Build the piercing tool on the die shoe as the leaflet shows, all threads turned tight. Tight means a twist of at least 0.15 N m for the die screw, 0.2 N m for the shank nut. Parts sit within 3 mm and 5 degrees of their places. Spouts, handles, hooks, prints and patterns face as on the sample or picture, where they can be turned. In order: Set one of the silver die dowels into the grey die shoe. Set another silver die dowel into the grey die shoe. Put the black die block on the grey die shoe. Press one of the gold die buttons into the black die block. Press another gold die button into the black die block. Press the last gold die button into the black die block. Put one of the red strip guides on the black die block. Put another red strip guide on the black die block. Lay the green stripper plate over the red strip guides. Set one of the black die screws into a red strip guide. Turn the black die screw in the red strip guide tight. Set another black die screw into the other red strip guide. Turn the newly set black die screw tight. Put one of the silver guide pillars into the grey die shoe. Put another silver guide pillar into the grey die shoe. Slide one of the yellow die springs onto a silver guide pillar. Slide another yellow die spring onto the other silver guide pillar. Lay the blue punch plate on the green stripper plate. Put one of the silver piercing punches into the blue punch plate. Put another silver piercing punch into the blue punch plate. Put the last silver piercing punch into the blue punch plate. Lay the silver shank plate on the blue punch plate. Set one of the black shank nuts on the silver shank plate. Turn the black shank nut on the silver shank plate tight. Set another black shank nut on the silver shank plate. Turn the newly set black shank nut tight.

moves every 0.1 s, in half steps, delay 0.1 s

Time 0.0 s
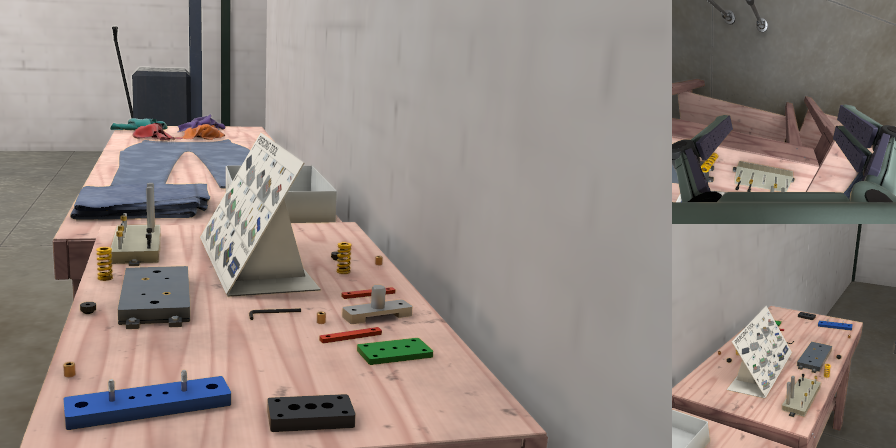C514 R299569636500600500456500590120e223545603

hold
B503499500
B511496499
B523491497
B535487496
B546483495
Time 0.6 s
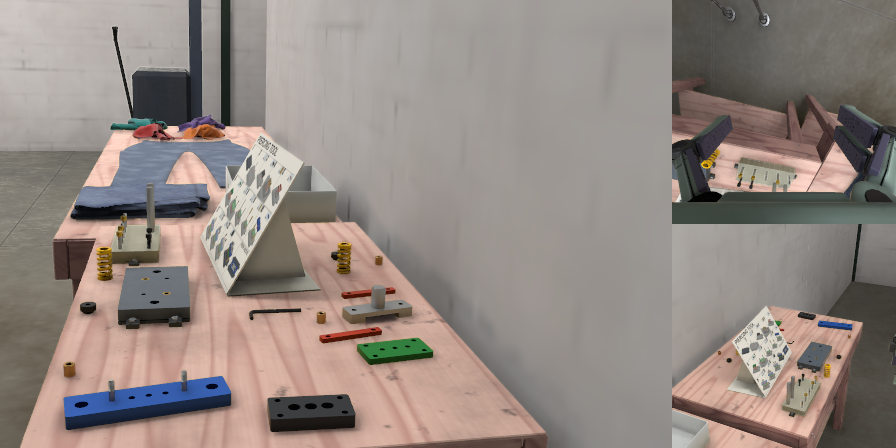C514 R303569636500600500456500590120e228545604

B554480494
B560477493
B562477493
B563477493
B563477494
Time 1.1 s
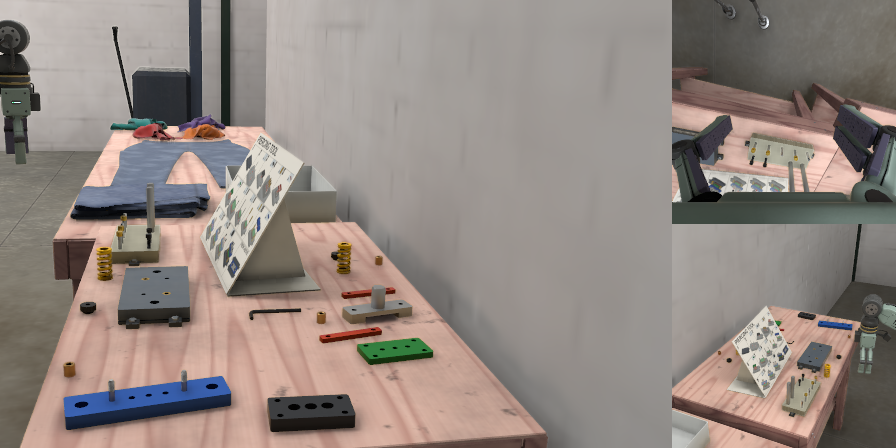C514 R340569637500600500458500591120e260545606

B558478494
B553480494
B545483495
B535487496
B523491497
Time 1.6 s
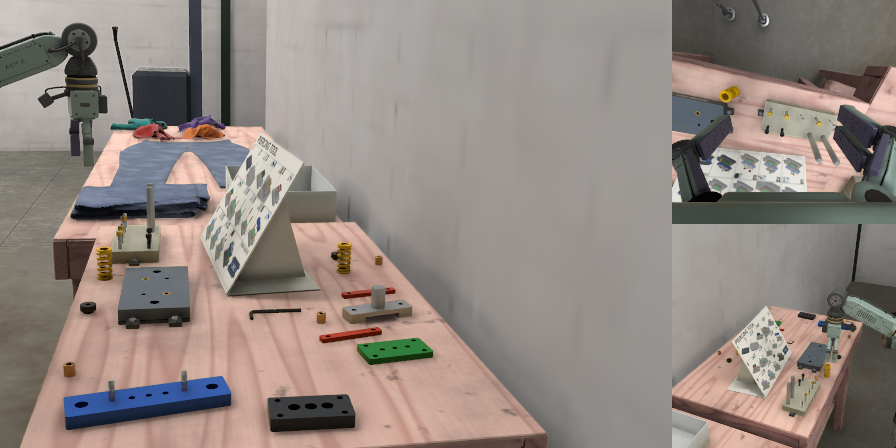C514 R372569637500600500460500592120e293545608

B511496499
hold
hold
hold
hold
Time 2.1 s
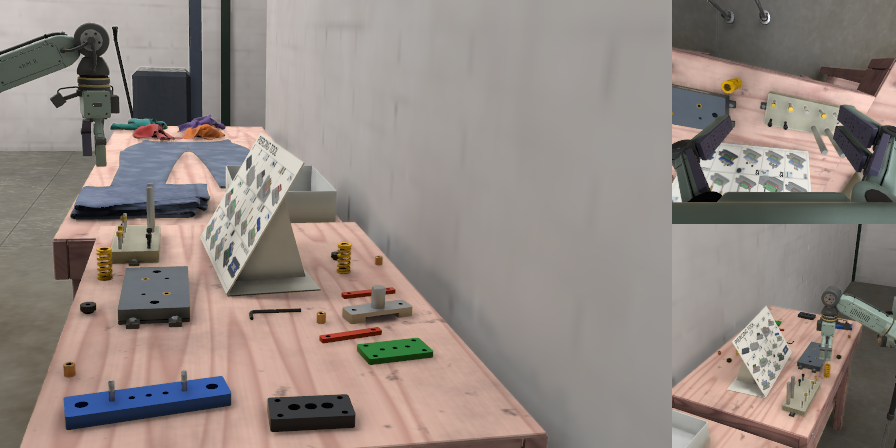C514 R376569637500600500460500592120e300545608

hold
hold
R501492508500500500460e508504506
R502486518500500500460e515510513
R502498538500502500460e516504512
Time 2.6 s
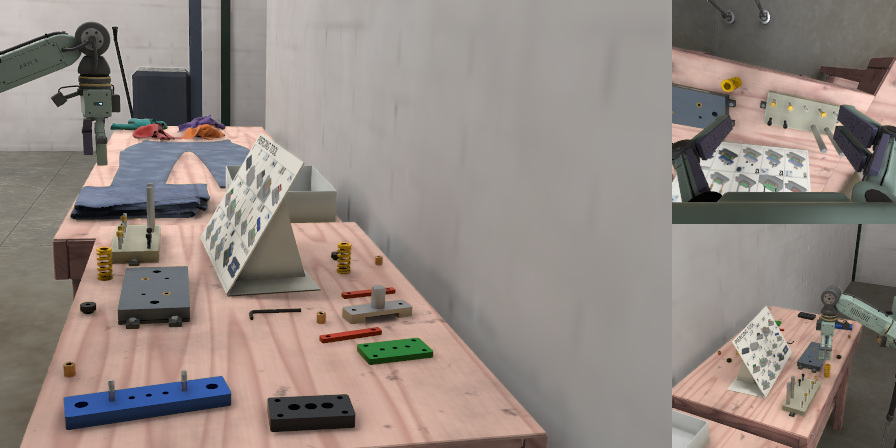C514 R377568638500600500460500592119e300546609

R505520555500502500460e516502509
R507540573500502500460e520512514
R507552583500502500460e524524522
R506558588502502501460
R506562585503502500460
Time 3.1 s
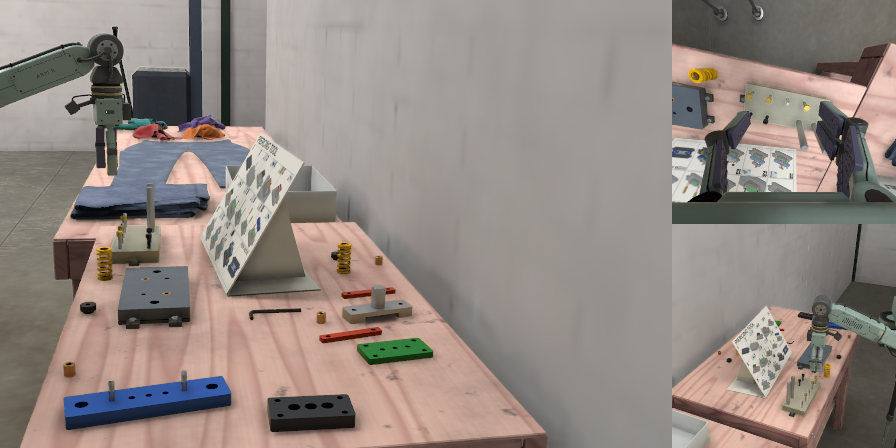C514 R378574653500600499462501592084e305549613

R506566585503502500460
R506564581503502500460e531530522
R507560573503502500465e530524519
R504554560
R504550540
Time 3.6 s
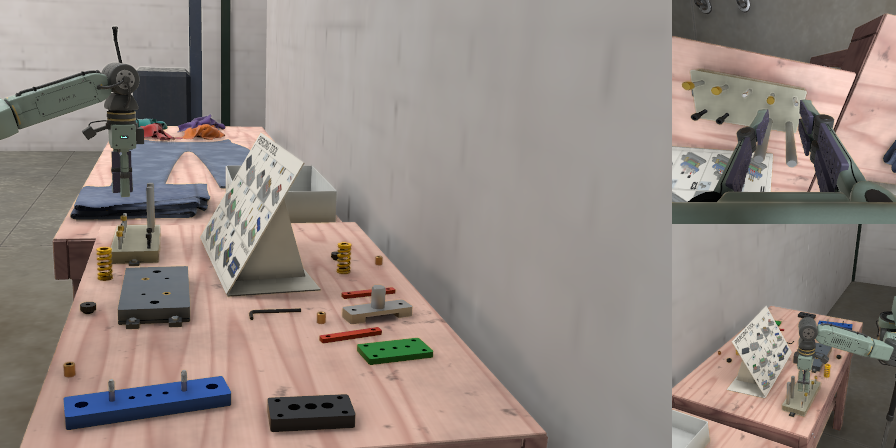C514 R379590674500600499463501593039e314557619

R503544524
R500530510
R500518503500500500500
R500510500
R500506500
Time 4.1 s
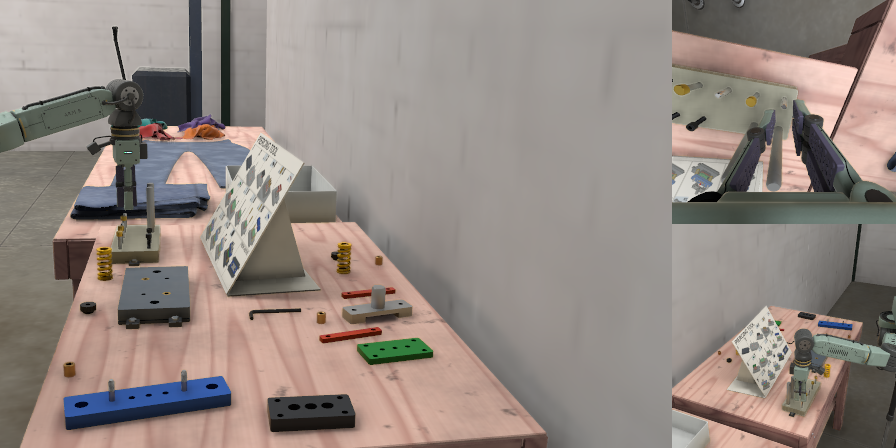C514 R380600680500600500464500593022e315562621

hold
hold
hold
R498508499
R498516499
R498530499
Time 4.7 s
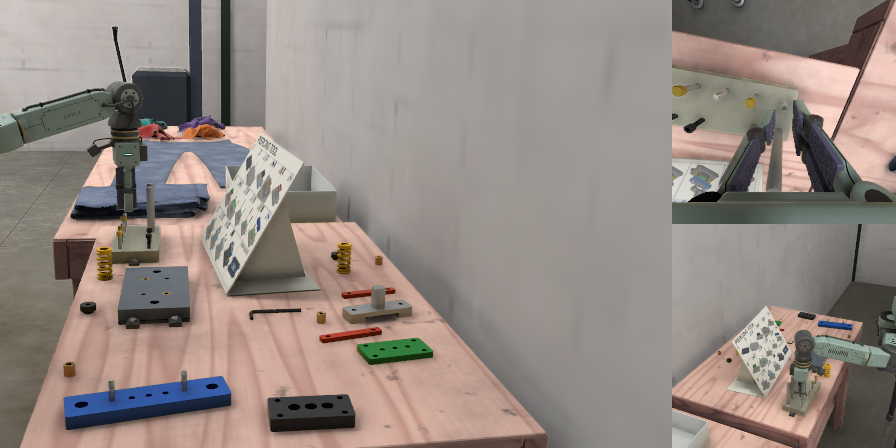C514 R380601680500600500464500593022e315563621

R500536500e491510499
R500534500e493510500
R500520500
R500512500
hold
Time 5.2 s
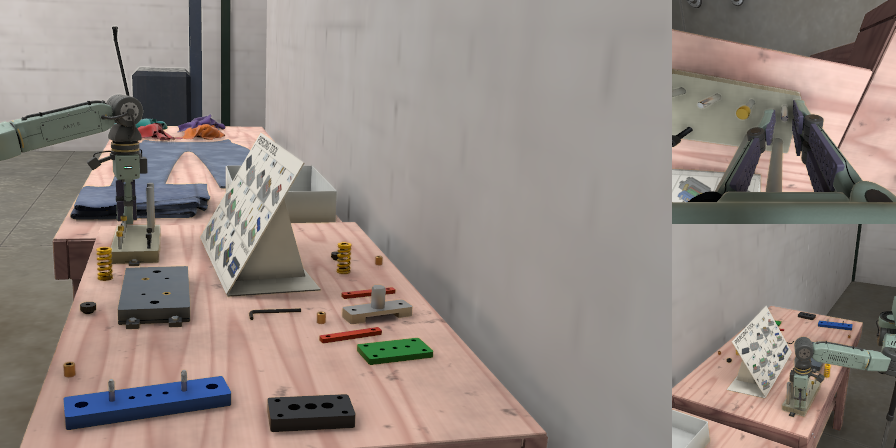C514 R380608680500600500464500593022e313566621

hold
R500498500500500500485
hold
hold
hold
hold
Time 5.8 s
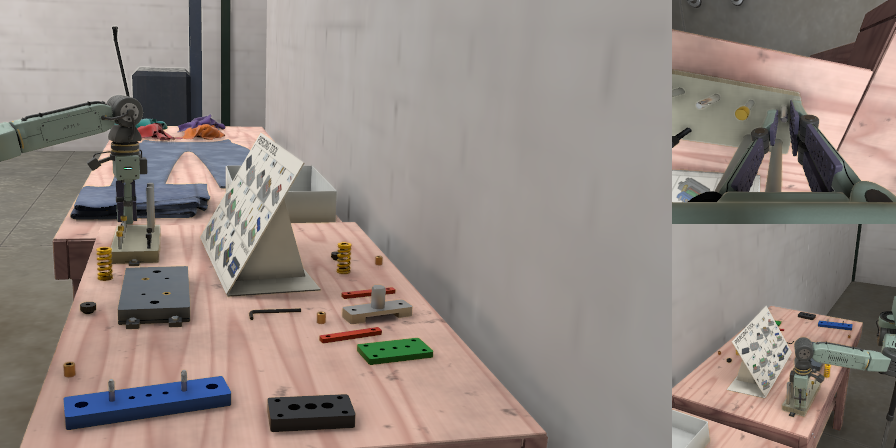C514 R380609680500600500464500593011e313566621

R500500500500500500497
hold
hold
hold
R500490500
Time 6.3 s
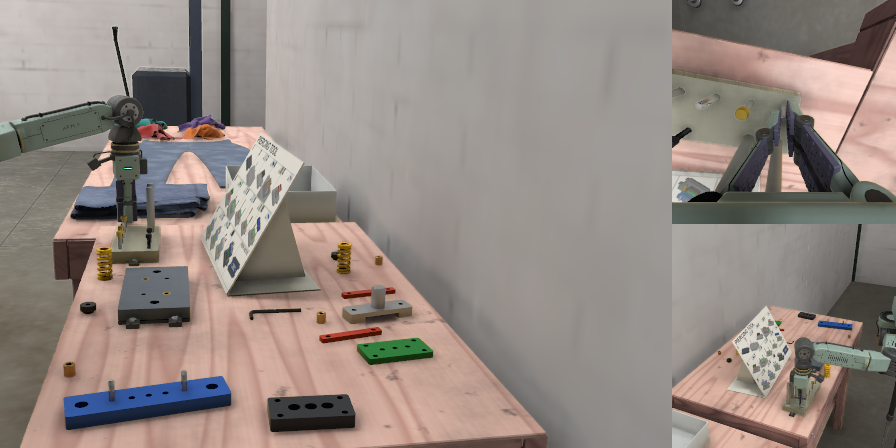C514 R380609680500600500464500593007e313566621

R498478499
R500456497
R499438494
R502428480e504460491
R505428462
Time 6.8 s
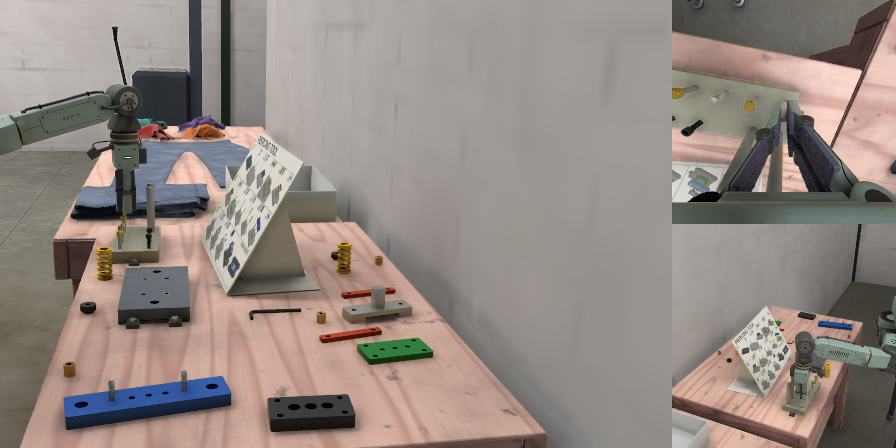C514 R379600679500600500464500593006e314563621

R508440437e479450478
R512458418e467454474
R516480401e463464473
R521494395e470480481
R527502394e476490485
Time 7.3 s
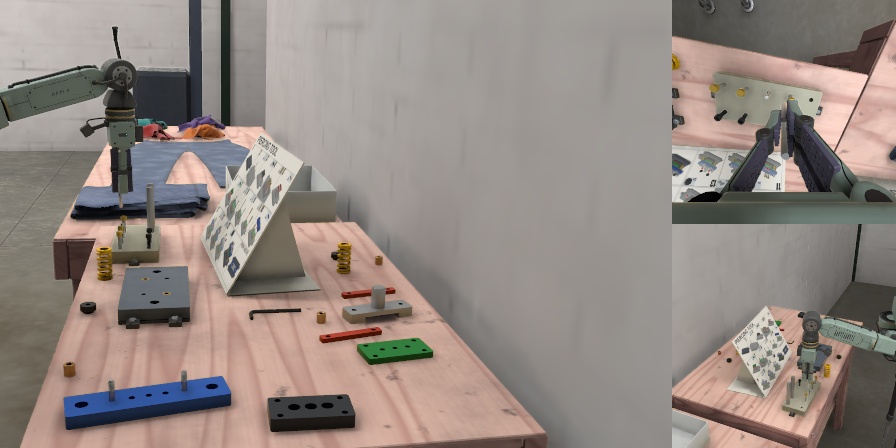C514 R381587665500600501464500593006e309552616

R533500396e485490490
R535500400e496490495
R539500400e507486497
R545502402e518496506
R551502401e529500511
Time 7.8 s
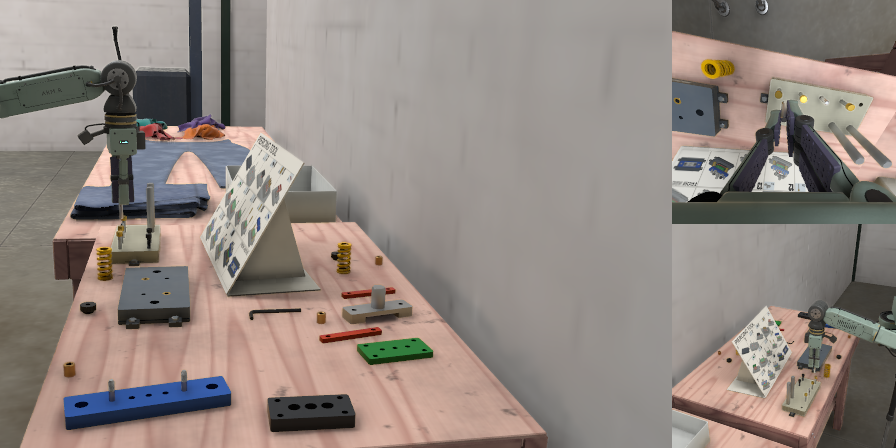C514 R389587638500600501464499593006e305548613

R553502408e538494512
R557504410e545484510
R561508411e557492516
R564516413e566498518
R570522415e576494515
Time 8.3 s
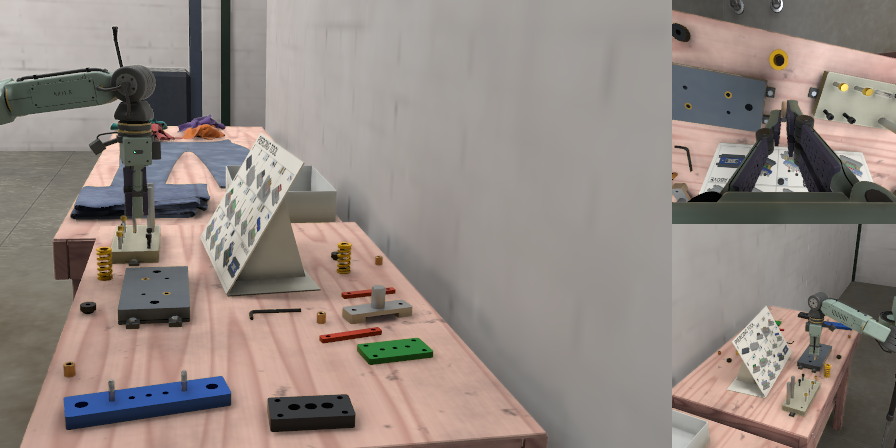C514 R404588611500600500464500593006e316546615

R570524419e578494511
R563524432e580516518
R554526445e573526518
R538530463e551522512
R522530479
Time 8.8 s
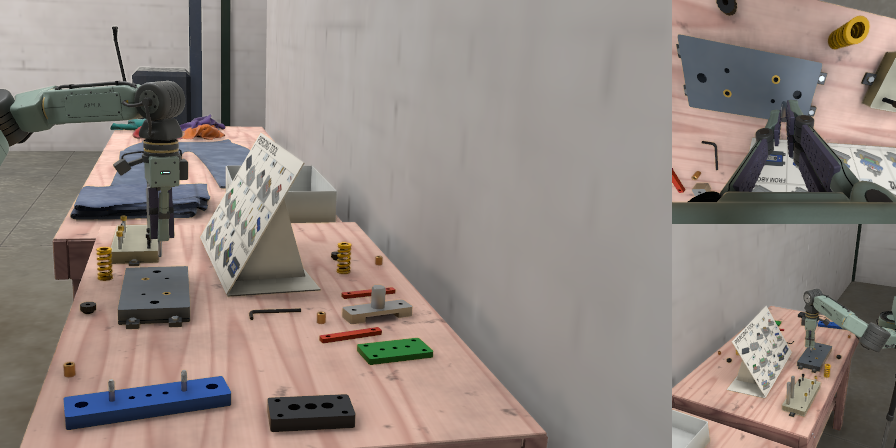C514 R420594592500600500464500593006e336547619

R509526491
R504518498
R500512500
R500506500
hold
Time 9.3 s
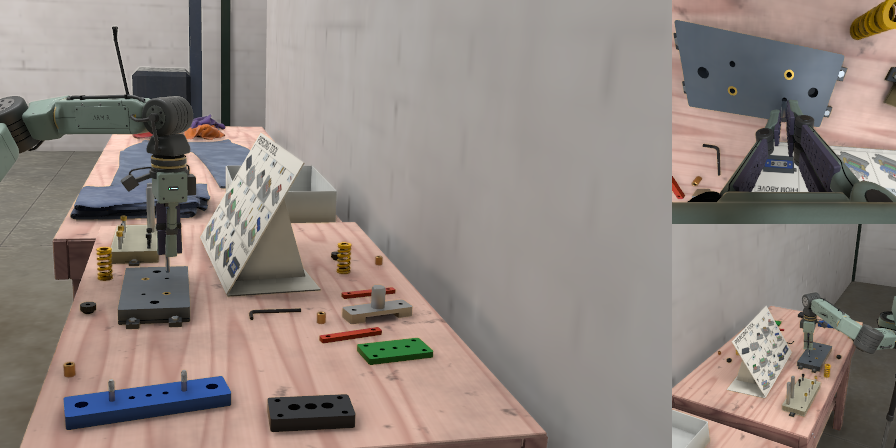C514 R423600589500600500464500593006e339550621

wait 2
R500502500
R497506500
R497510500
R500512500
R500512500
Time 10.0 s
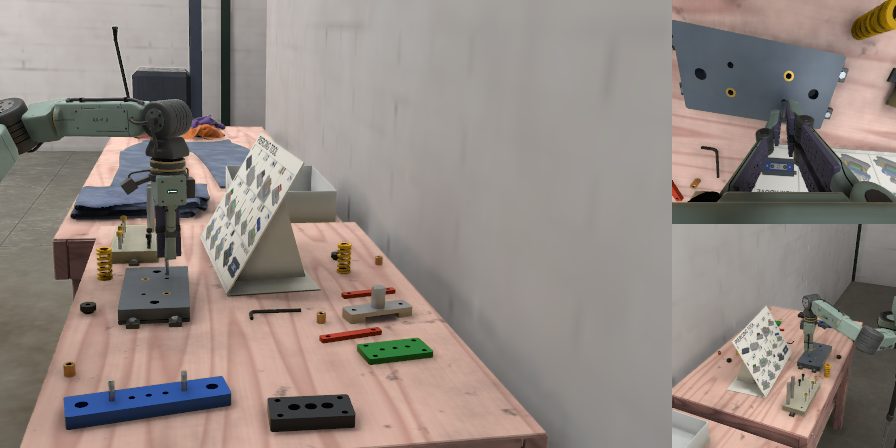C514 R423602590500600500464500593006e339551621

R500510500
R500510500
R500512500
R500516500
R500518500
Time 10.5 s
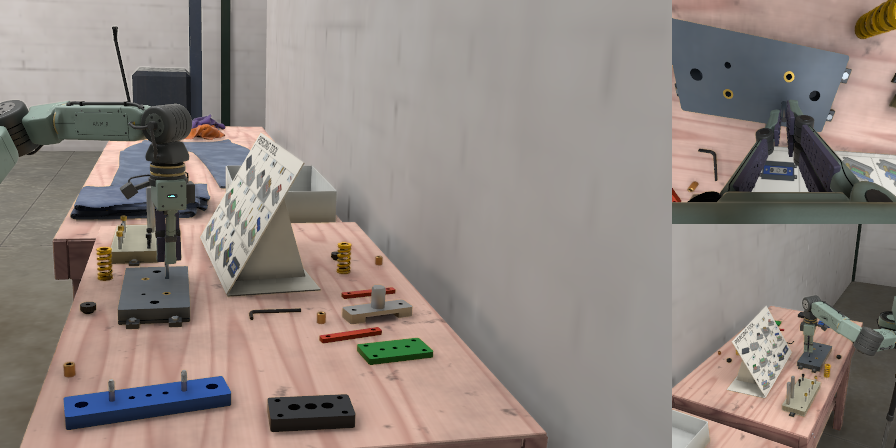C514 R423604589500600500464500593006e339552621

R500500500
hold
hold
hold
hold
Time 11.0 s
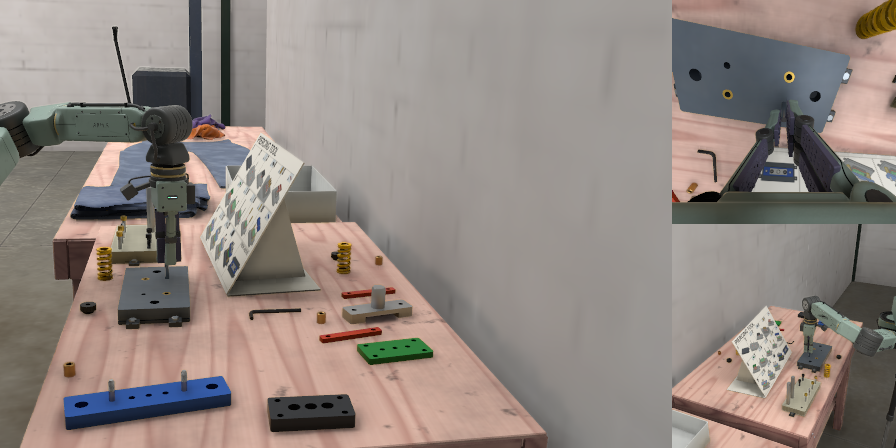C514 R423604589500600500464500593006e339552621

hold
R500498500500500500508
hold
hold
hold
R500498500
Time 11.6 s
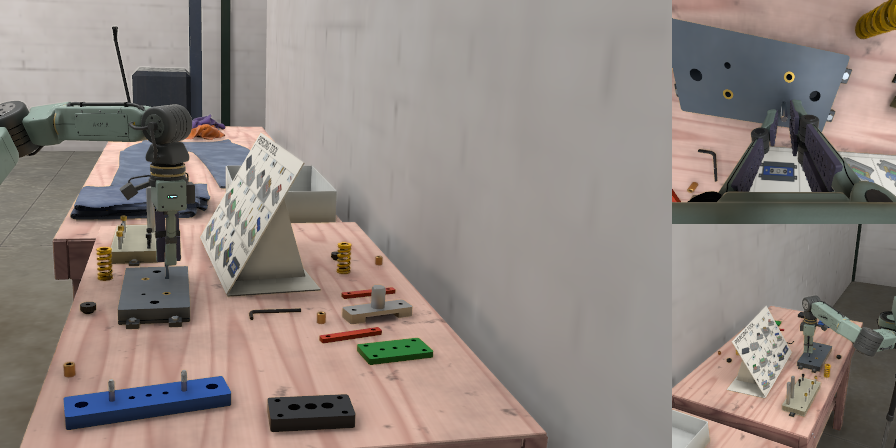C514 R423604589500600500464500593015e339552621

R500490500
R500480500
R497470500
R494468501
R492478501
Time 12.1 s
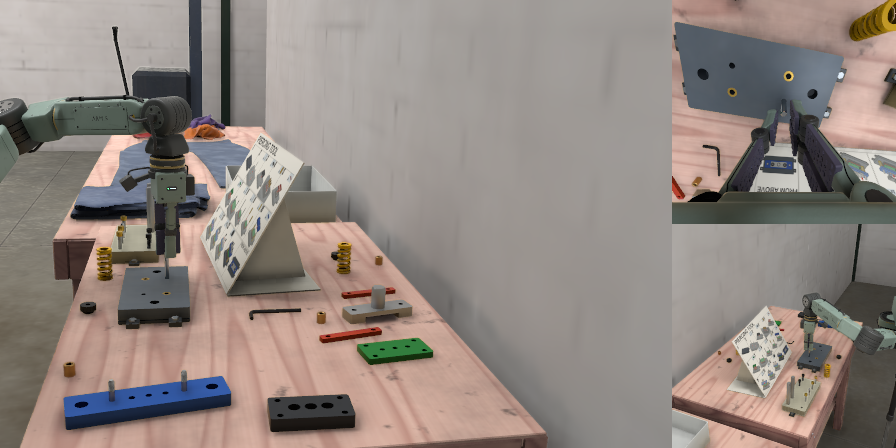C514 R423599589500600500464500593015e339551621

R492490501
R494498501
hold
R498500499500500500485
hold
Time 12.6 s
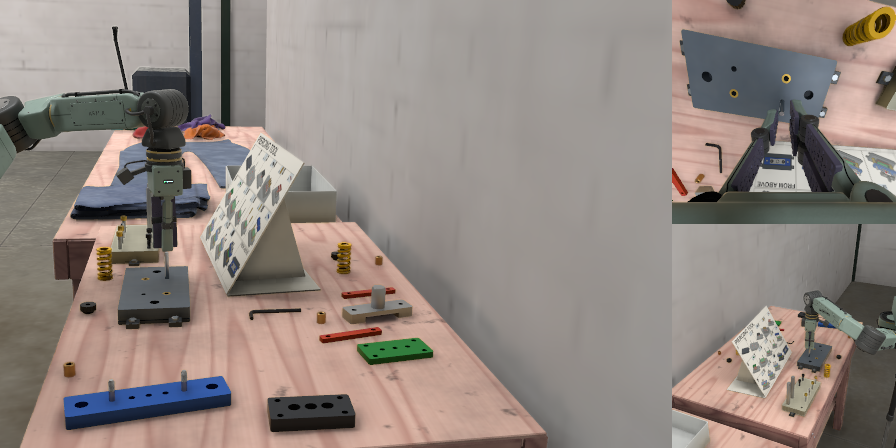C514 R421597590500600500464500593015e338550621

R500500500
hold
hold
hold
R500502500
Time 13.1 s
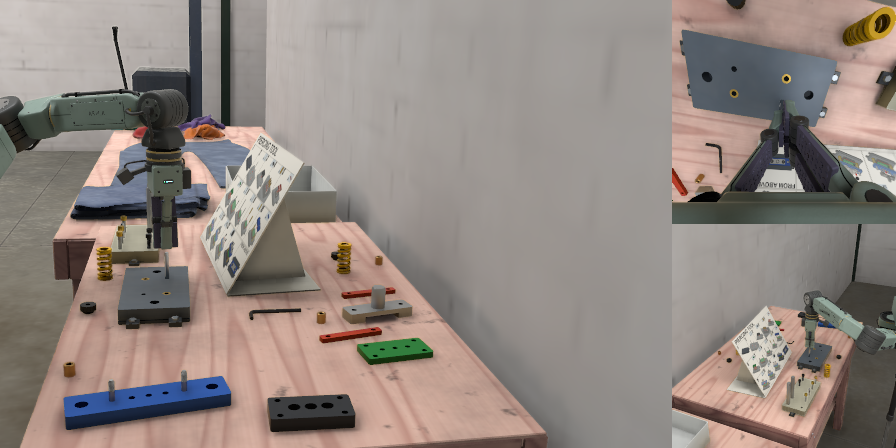C514 R421597590500600500464500593000e337550621

R500506500
R500512500
R500516500
R499518502e497500500
R499520502
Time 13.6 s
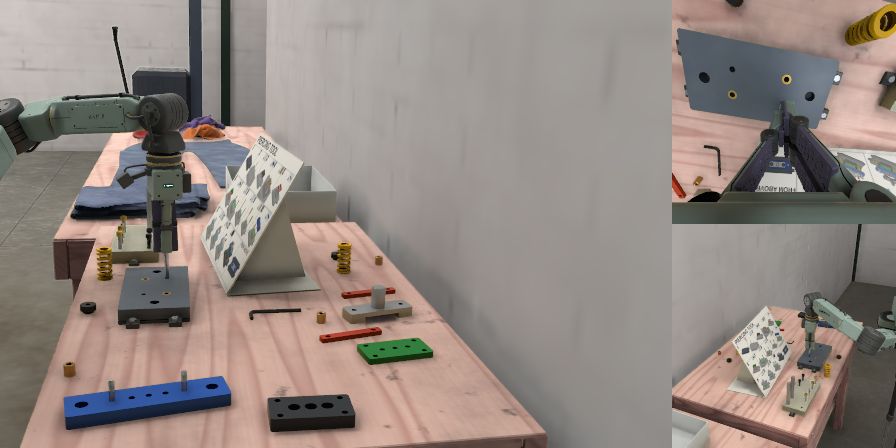C514 R421599590501600500464500593000e338551621

R499526502
R499534502
R500538503
R502542501
R500544500
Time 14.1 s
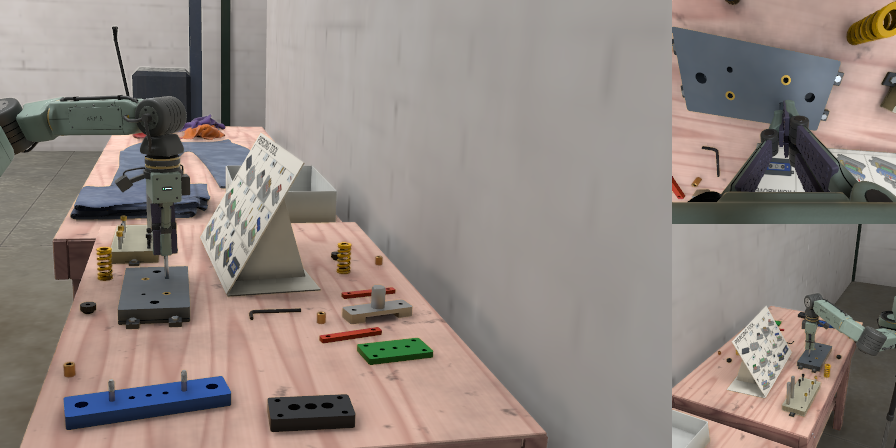C514 R421600590501600500464500593000e337551621

R500546500
R499544502
hold
R499538502
hold
hold
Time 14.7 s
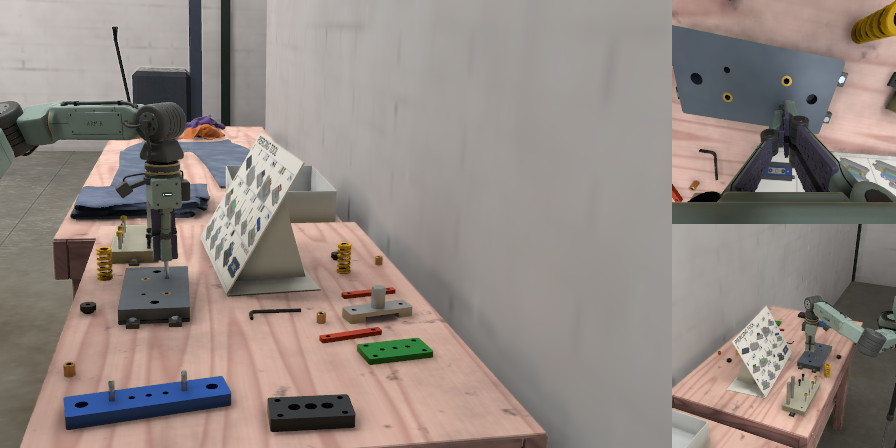C514 R421603590502600500464501593000e337553622

R499530502
R499518502499500504522
R499496502
R497474505e497482493
R491464516
R484468530
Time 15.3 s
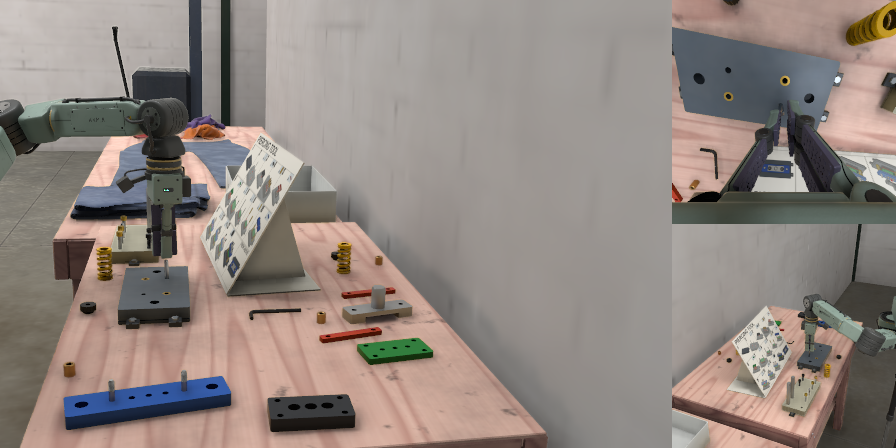C514 R421600590500600500464500593012e337552621

R473484552
R463492569
R454496582e438516498
R451496590e437514495
R449496592e443516494
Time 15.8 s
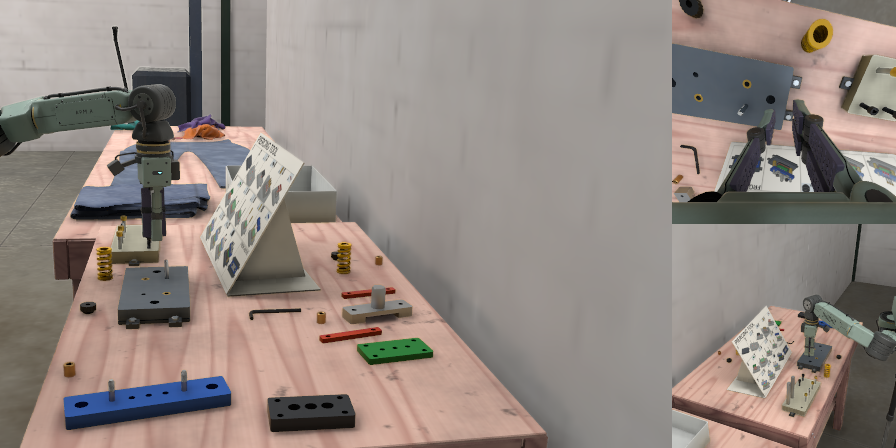C514 R412596607500600499464501593022e326553621

R447496595e447518494
R448496593e453510491
R447496595e452486481
R448498593e460482481
R447500595e468496487
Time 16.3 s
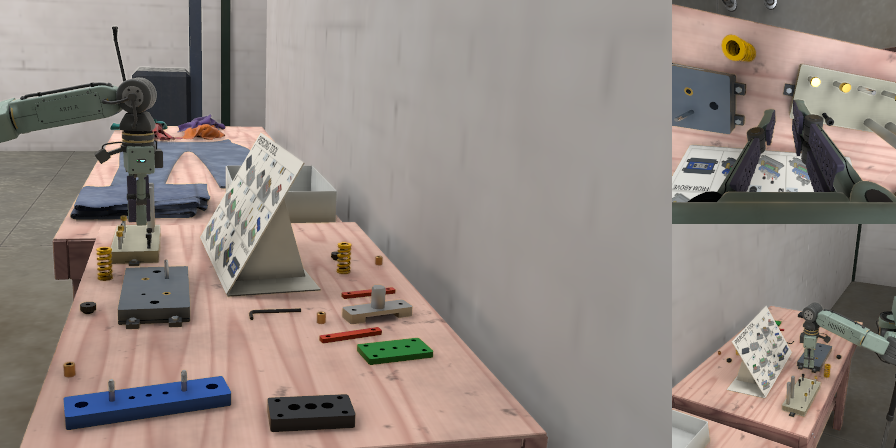C514 R398595631500600499464501593022e313556618

R451502590e476512495
R451502590e482512497
R458502576e487510498
R466506562e493508500
R479514539
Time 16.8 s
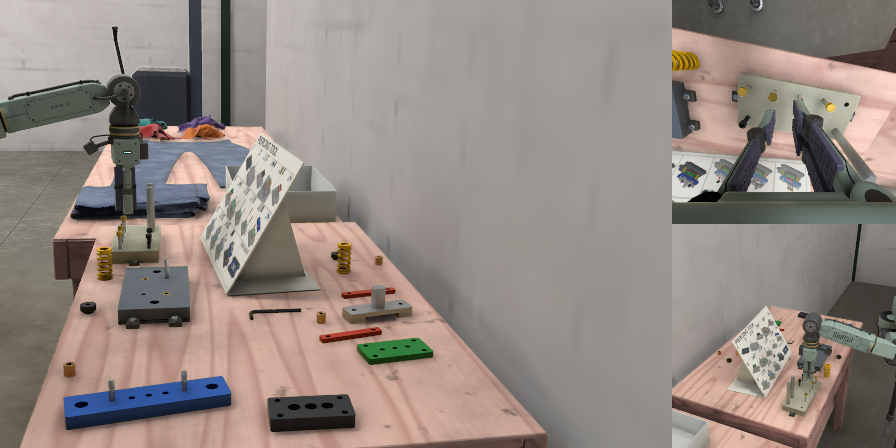C514 R386595653500600499464501593022e307557617

R488522523
R496524509
R499518502
R501510498
R500506500
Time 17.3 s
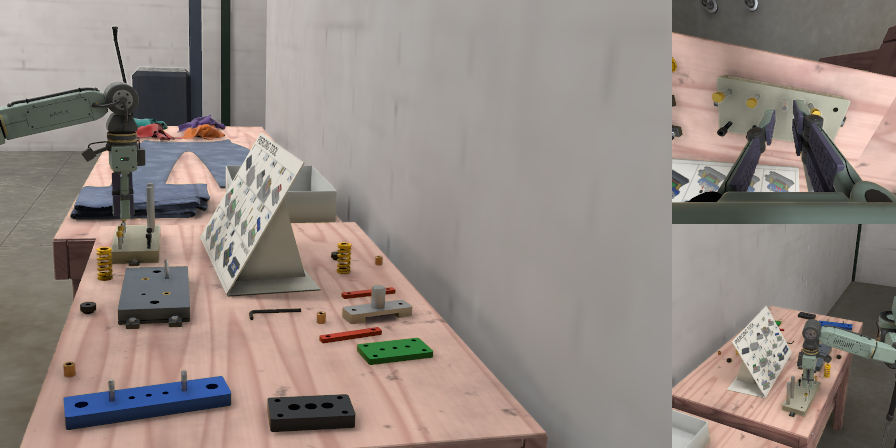C514 R384600657500600500464500593022e306560617

hold
hold
hold
R500508500
R502516501
R502530501
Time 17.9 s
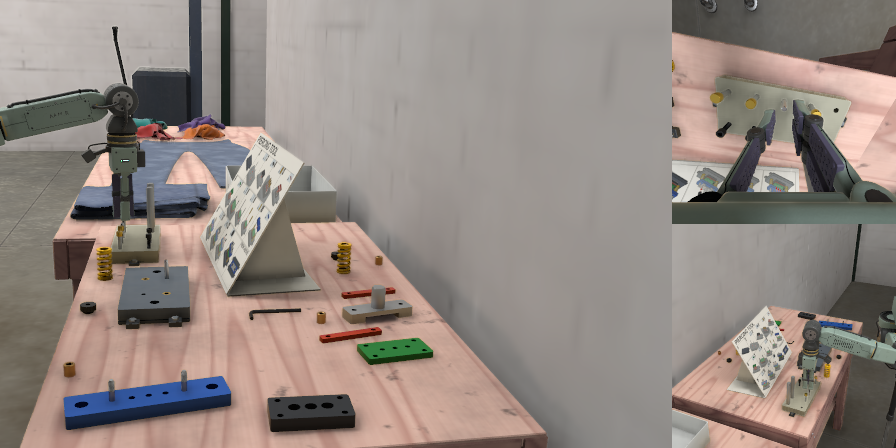C514 R384601657500600500464500593022e306560617

R500536500
R498534499e493512500
R500524500
R500512500
hold
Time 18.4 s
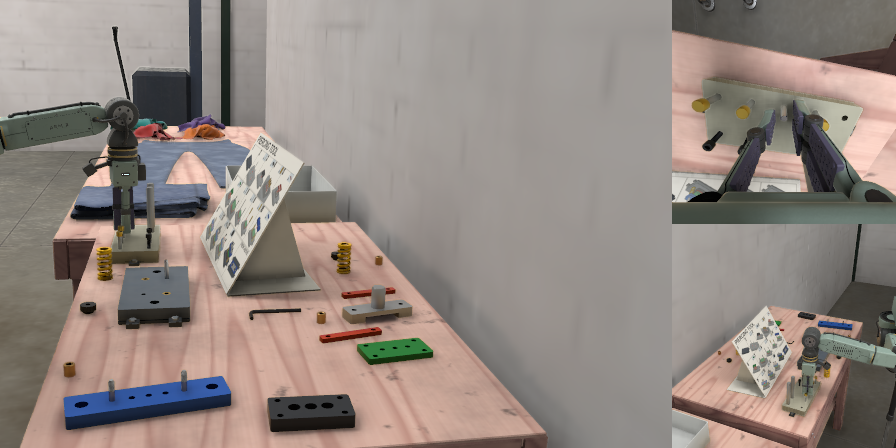C514 R384608658500600500464500593022e305564618

hold
R500500500500500500485
hold
hold
hold
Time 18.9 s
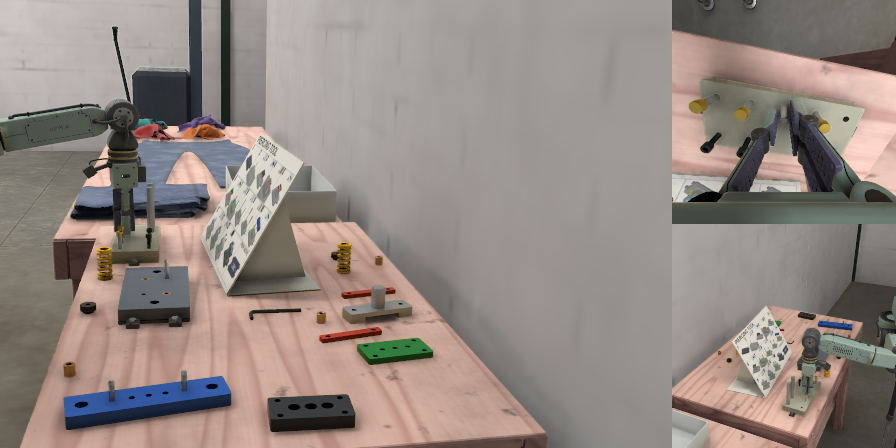C514 R384609658500600500463500593011e305564618

hold
R500500500500500500497
hold
hold
R500494500
